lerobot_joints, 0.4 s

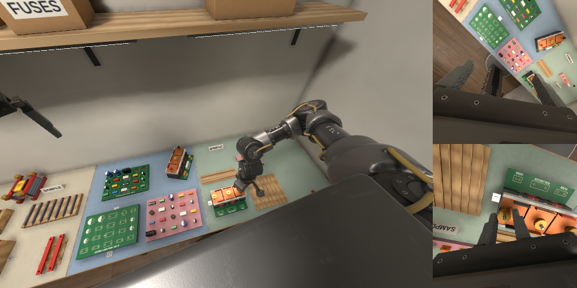R joints 67 36 -111 123 -70 -34 150, 327 -238 100, 0 0 -100, -41 91 0, 28. L joints 152 36 -129 120 -70 42 -166, 420 290 559, 0 0 -100, 50 -87 0, 110. Torso joints 926. Base. Head -20 52. Camera 121 -26 795, 58 -21 -79, -34 -94 0
{"right_j1.pos": 67.3, "right_j2.pos": 36.4, "right_j3.pos": -110.7, "right_j4.pos": 122.7, "right_j5.pos": -69.9, "right_j6.pos": -33.6, "right_j7.pos": 149.6, "right_grip.pos": 25, "left_j1.pos": 151.9, "left_j2.pos": 36.4, "left_j3.pos": -128.8, "left_j4.pos": 120.0, "left_j5.pos": -69.6, "left_j6.pos": 42.2, "left_j7.pos": -165.7, "left_grip.pos": 100, "t1.pos": 926.1, "forward.pos": 0.0, "left.pos": 0.0, "turn_left.pos": 0.0, "pan.pos": -20.1, "tilt.pos": 52.0}

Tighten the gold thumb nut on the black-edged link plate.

{"right_j1.pos": 68.8, "right_j2.pos": 35.9, "right_j3.pos": -113.2, "right_j4.pos": 122.6, "right_j5.pos": -67.9, "right_j6.pos": -33.3, "right_j7.pos": 97.3, "right_grip.pos": 25, "left_j1.pos": 151.9, "left_j2.pos": 36.4, "left_j3.pos": -128.9, "left_j4.pos": 120.0, "left_j5.pos": -69.6, "left_j6.pos": 42.2, "left_j7.pos": -165.7, "left_grip.pos": 100, "t1.pos": 926.1, "forward.pos": 0.1, "left.pos": 0.0, "turn_left.pos": 0.0, "pan.pos": -20.1, "tilt.pos": 52.0}
